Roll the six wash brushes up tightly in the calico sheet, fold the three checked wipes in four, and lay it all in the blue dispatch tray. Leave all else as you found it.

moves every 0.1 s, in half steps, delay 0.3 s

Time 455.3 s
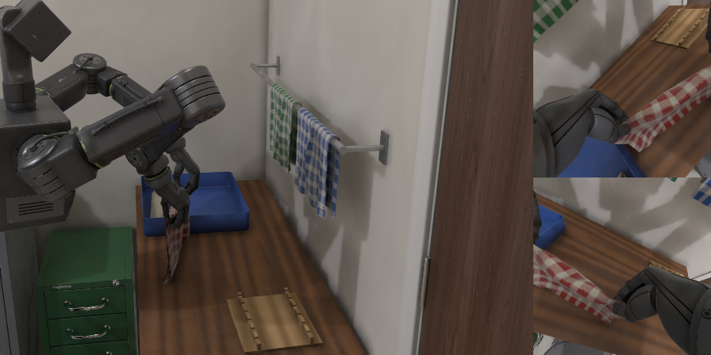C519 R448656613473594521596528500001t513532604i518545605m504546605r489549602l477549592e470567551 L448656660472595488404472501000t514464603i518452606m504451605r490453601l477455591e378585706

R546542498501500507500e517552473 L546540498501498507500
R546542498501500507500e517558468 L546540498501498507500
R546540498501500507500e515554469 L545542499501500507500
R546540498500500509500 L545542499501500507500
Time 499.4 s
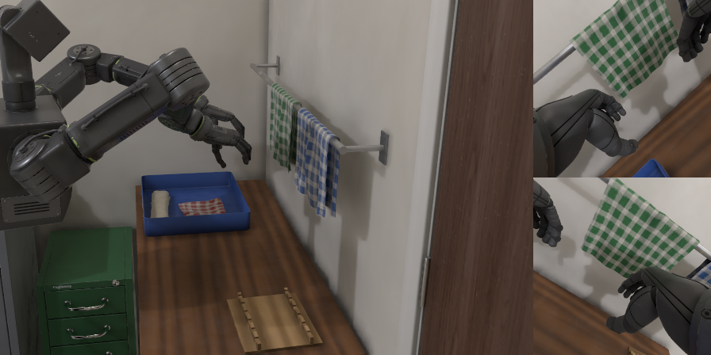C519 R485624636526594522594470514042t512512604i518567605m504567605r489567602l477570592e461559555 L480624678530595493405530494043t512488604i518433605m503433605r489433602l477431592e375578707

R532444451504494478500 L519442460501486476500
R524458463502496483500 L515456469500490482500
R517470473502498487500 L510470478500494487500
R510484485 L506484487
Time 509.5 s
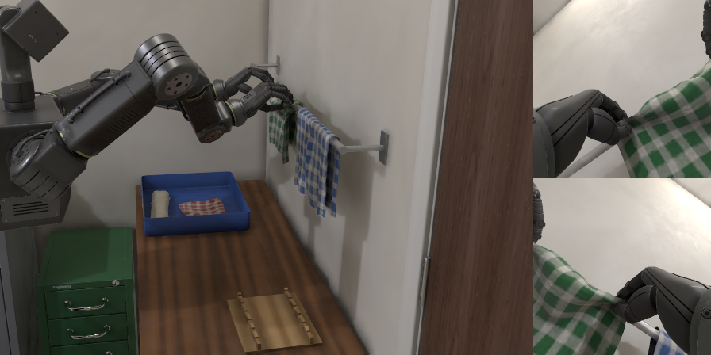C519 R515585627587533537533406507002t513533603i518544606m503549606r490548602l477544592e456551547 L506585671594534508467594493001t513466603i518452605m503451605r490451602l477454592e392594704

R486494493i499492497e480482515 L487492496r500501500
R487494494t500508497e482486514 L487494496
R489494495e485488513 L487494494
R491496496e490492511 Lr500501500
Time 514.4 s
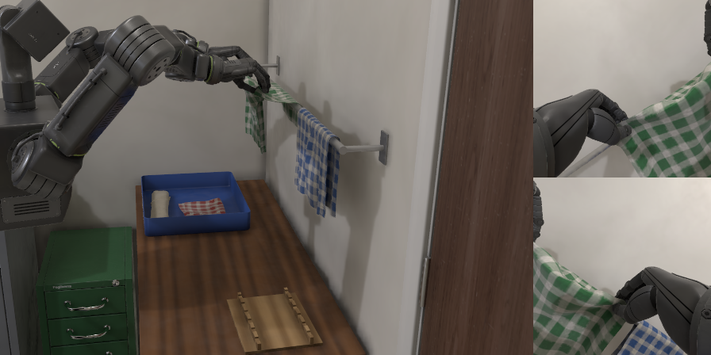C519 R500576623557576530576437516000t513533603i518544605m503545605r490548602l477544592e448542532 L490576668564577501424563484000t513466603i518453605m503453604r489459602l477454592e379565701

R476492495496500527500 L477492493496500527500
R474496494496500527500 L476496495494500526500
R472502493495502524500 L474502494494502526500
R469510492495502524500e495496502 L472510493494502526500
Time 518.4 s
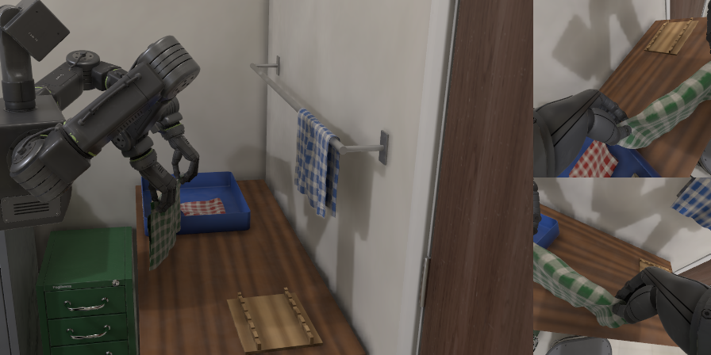C519 R440648617480596518596523486000t513532603i518544605m503545605r490548602l477544592e456554561 L446648663476597491404477514000t513466603i518454605m503453604r489459602l477454592e373582709

hold
hold
hold
hold
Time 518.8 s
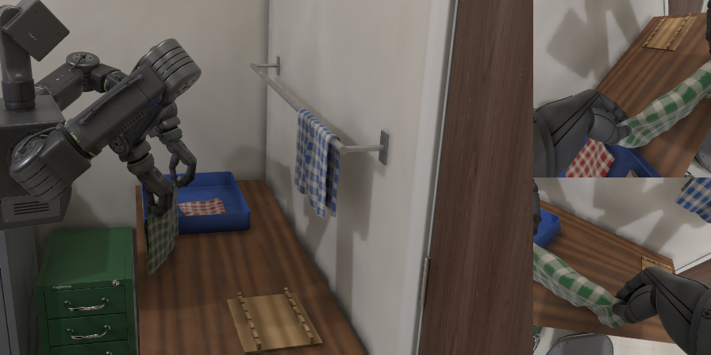C519 R438650617479596519596524486000t513532603i518544605m503545605r490548602l477544592e456556564 L445650663474596491404476514000t513466603i518454605m503453604r489459602l477454592e372584709

hold
L501498498
hold
hold
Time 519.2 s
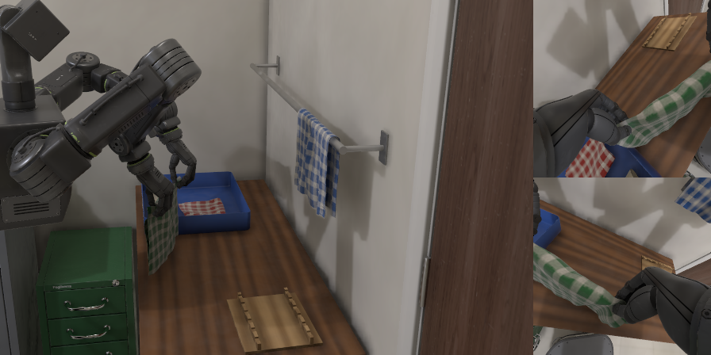C519 R438650617479596519596524486000t513532603i518544605m503545605r490548602l477544592e456556564 L445650663474596491404475514000t513466603i518454605m503453604r489459602l477454592e372584709

L499498497
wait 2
R501502498 L502500496
R504504497501500503500e515518492 L504502497
R509510495e524528487 L509508495e516496494
R514516494e530536483 L512514494
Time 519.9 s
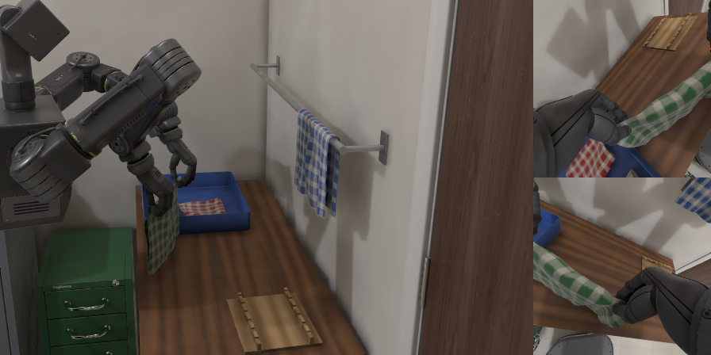C519 R438650617479596519596524486000t513532603i518544605m503545605r490548602l477544592e456556564 L445650663474596491404475514000t513466603i518454605m503453604r489459602l477454592e372584709

R520520494501500503500 L517520493501500503500
R522524495500500504500 L520526494
R525528494502500505500e530540479 L525528494500500504500
R528530493502500505500e537550473 L527530495500500504500
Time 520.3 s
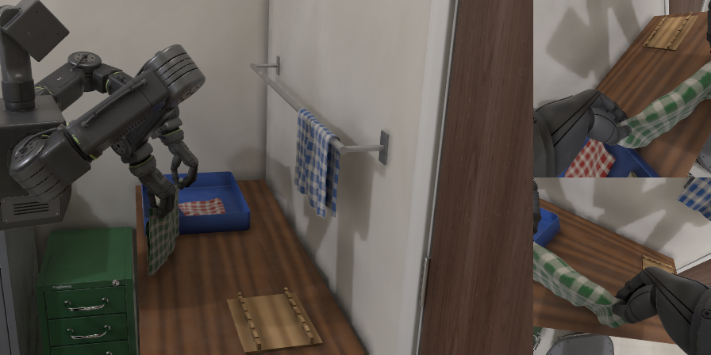C519 R439652617478596519596525486000t513532603i518544605m503545605r490548602l477544592e459559562 L446652663474596491404475514000t513466603i518454605m503453604r489459602l477454592e374583709

R533532491502500505500e537552469 L532532493502500505500
R537534491502500505500e529544472 L536532491502500505500
R540538490501500507500e525538472 L540536490501500507500
R543538490501500507500e520534472 L542536491501500507500
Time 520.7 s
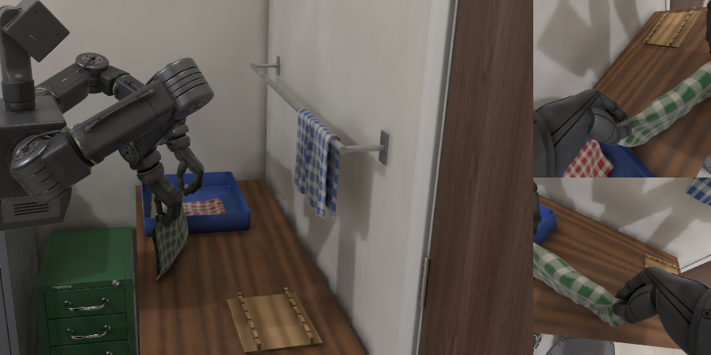C519 R443656617475595519595528486000t513532603i518544605m503545605r490548602l477544592e464565559 L450656663472596491405473514000t513466603i518454605m503453604r489459602l477454592e380584707

R545538490503500508500 L545538490501500507500
R546540491503500508500e523546467 L545540490503500508500
R546540491503500508500e525556461 L545540490503500508500
R547540489501500507500e522554464 L545538490503500508500
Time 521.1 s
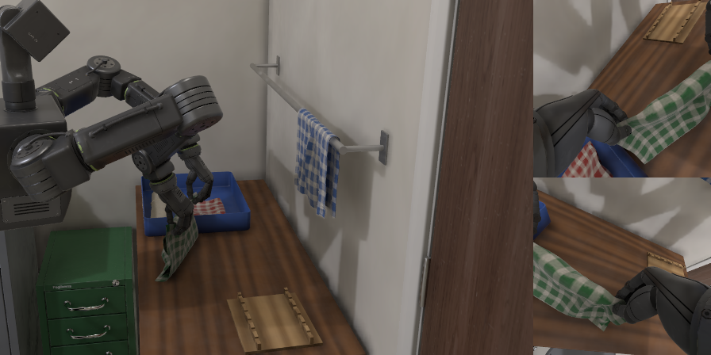C519 R450662615471594520594531487000t513532603i518544605m503545605r490548602l477544592e468572554 L456662662468594492406469514000t513466603i518454605m503453604r489459602l477454592e388586704

R545540489501500507500 L545538490501500507500
R545538490501500507500 L545538490501500507500
R544536492501500507500 L544536492502500505500
R543534494501500507500e510538474 L544536492502500505500
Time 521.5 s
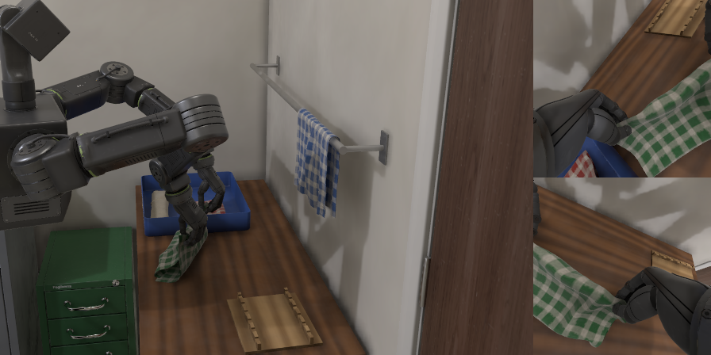C519 R458669614467592521592536487000t513532603i518544605m503545605r490548602l477544592e472579549 L464669661463593493408464513000t513466603i518454605m503453604r489459602l477454592e398590700

R541534493501500507500e510550474 L542534491502500505500
R541534493503500508500 L542534491501500507500
R542534491 L542532491502500505500
R542534491502500505500 L541534493502500505500
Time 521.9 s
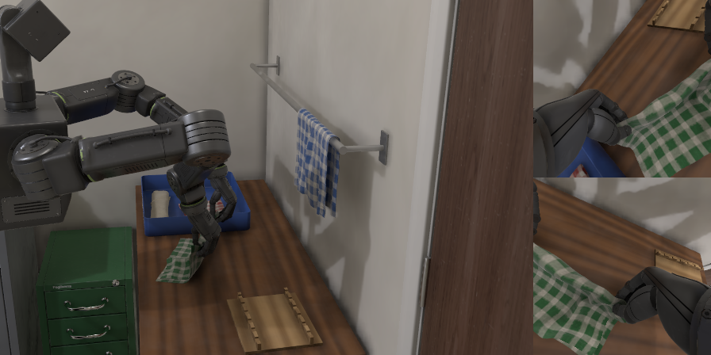C519 R465675613463590521591540487000t513532603i518544605m503545605r490548602l477544592e473585545 L471675659459591494409460513000t513466603i518454605m503453604r489459602l477454592e406595694

R542534491502502505500 L541534493502500505500
R541532493501502507500 L541532493502500505500
R539532492501500507500 L539532492502500505500
R539530492501500507500 L538530494502500505500
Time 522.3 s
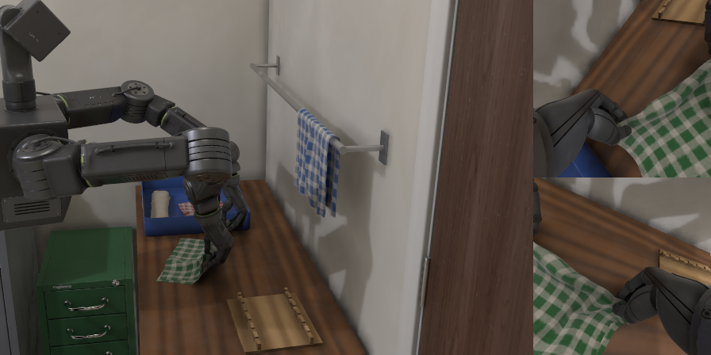C519 R472681612459589521589544488000t513532603i518544605m503545605r490548602l477544592e475592541 L479681658455589494411456513000t513466603i518454605m503453604r489459602l477454592e413601688

R537526493 L535526492502500505500
R534522494501500503500 L532522493
R529516496501500503500 L528516493501500503500
R522512495 L524514496
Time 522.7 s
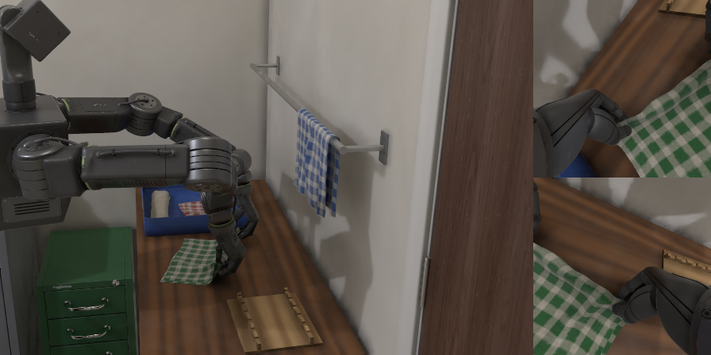C519 R479686611455587522587548488000t513532603i518544605m503545605r490548602l477544592e475597540 L485686657452587495413453513000t513466603i518454605m503453604r489459602l477454592e419608680

R517508497 L517508497
R510506498 L510506498500500500500
R504502500
L498500499
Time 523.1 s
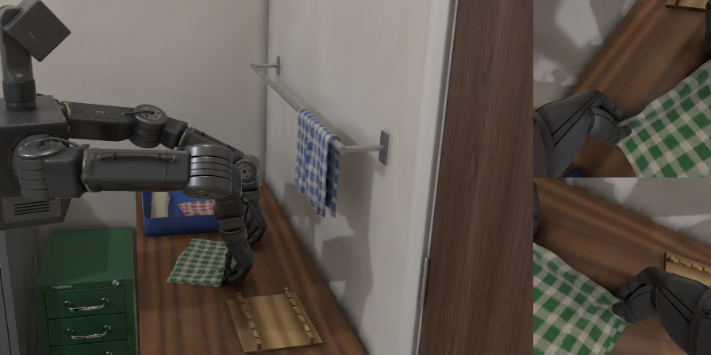C519 R484690610453586522586550488000t513532603i518544605m503545605r490548602l477544592e475600539 L491689657450586495414451513000t513466603i518454605m503453604r489459602l477454592e423613671

hold
hold
hold
hold
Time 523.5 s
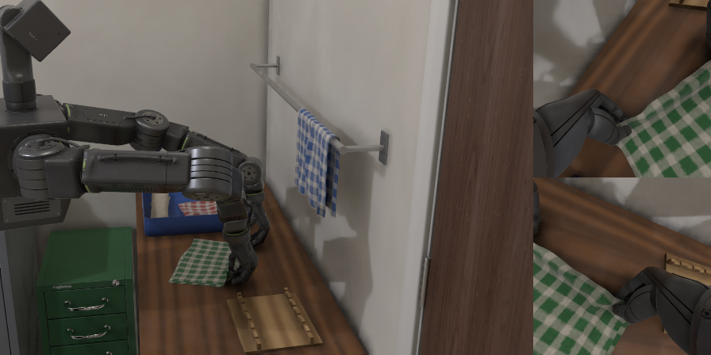C519 R486691610453585522586550488000t513532603i518544605m503545605r490548602l477544592e475600539 L493690656449586495414450513000t513466603i518454605m503453604r489459602l477454592e425615668

L496498500
L495498502
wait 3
R497498501501500503500
L496498500501500503500
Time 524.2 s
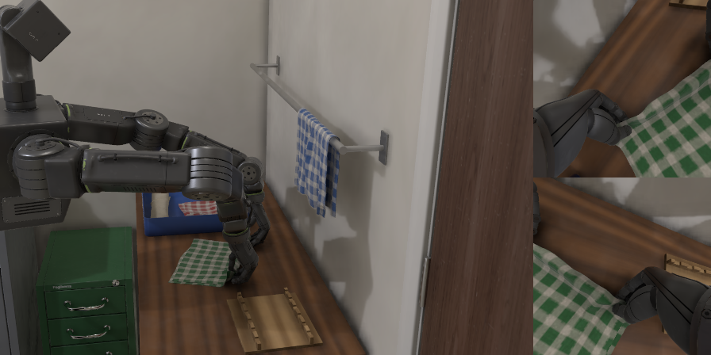C519 R486691610453586522586550488000t513532603i518544605m503545605r490548602l477544592e475600539 L492690657450586495414450513000t513466603i518454605m503453604r489459602l477454592e424615668

R497500501t500507498i499495498m500499499l500501500 Lt501494498i500504498r500498500l499499500
R500500500499500497500t500501500i499502500m500502500r500501500l500504500 L496498498500498500500t500501500i500500499m500499500r500493500l499496500
R500500500498500490500t500497501i499506500m500505500r500503500l500506500 L498498499500498491500t500505501i500497500m500497501r500491500l500495500
R503500499497500483500r500502500l500506500 L500498500499500484500t499506501i500496500m500496501r500492500l500494500
R503498499496500476500t500494501i500507500m500505500r500503500l500506500e500506504 L502498501496500476500t500506501i500495501m500496501r500494500l500495500e482484542
